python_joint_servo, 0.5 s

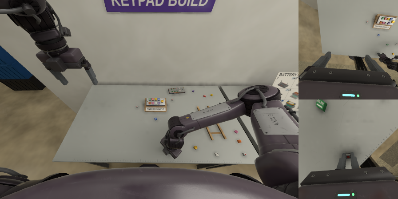R joints 80 31 -124 121 -59 -28 45, 267 -114 16, 0 0 -100, -76 -65 0, 15. L joints -17 141 35 108 -78 48 137, 431 276 431, 0 0 -100, 0 -100 0, 110. Torso joints 850. Base. Head 0 51. Camera 131 1 695, 62 0 -78, 0 -100 0
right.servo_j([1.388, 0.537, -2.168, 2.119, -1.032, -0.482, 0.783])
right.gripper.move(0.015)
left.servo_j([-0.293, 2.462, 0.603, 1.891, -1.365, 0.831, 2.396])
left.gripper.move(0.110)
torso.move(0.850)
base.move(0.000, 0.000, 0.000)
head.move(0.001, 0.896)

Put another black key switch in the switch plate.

right.servo_j([1.481, 0.590, -2.086, 2.236, -1.153, -0.400, 0.942])
right.gripper.move(0.000)
left.servo_j([-0.293, 2.461, 0.604, 1.892, -1.365, 0.831, 2.397])
